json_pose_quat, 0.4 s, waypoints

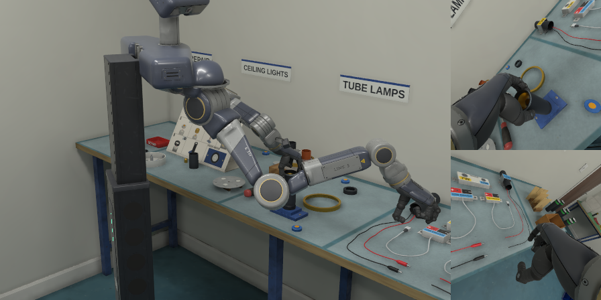R 585 -500 193, 0 1 -100, 92 -40 0, 34, tips 15 13 111, 15 81 112, 7 43 74, -10 40 66, -21 39 59. L 468 47 143, 0 3 -100, -98 -18 0, 40, tips 15 -20 124, 24 -74 125, 6 -75 125, -10 -43 56, -22 -42 51. Base. Camera -346 -1639 858, 30 90 -31, 95 -32 0
{"right": {"position": [0.585, -0.500, 0.193], "rotation": [0.003, -0.836, -0.549, -0.001], "gripper": 0.034, "thumb": [0.015, 0.013, 0.111], "index": [0.015, 0.081, 0.112], "middle": [0.007, 0.043, 0.074], "ring": [-0.010, 0.040, 0.066], "little": [-0.021, 0.039, 0.059]}, "left": {"position": [0.468, 0.047, 0.143], "rotation": [0.010, -0.769, 0.640, 0.008], "gripper": 0.040, "thumb": [0.015, -0.020, 0.124], "index": [0.024, -0.074, 0.125], "middle": [0.006, -0.075, 0.125], "ring": [-0.010, -0.043, 0.056], "little": [-0.022, -0.042, 0.051]}, "base": [0.000, 0.000, 0.000]}

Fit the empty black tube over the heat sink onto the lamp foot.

{"right": {"position": [0.585, -0.500, 0.192], "rotation": [0.002, -0.833, -0.553, -0.001], "ring": [-0.010, 0.040, 0.065]}, "left": {"position": [0.468, 0.047, 0.137], "rotation": [0.006, -0.769, 0.640, 0.006], "gripper": 0.026, "thumb": [0.018, -0.054, 0.113], "index": [0.022, -0.057, 0.121], "middle": [0.006, -0.056, 0.119], "little": [-0.021, -0.041, 0.051]}}
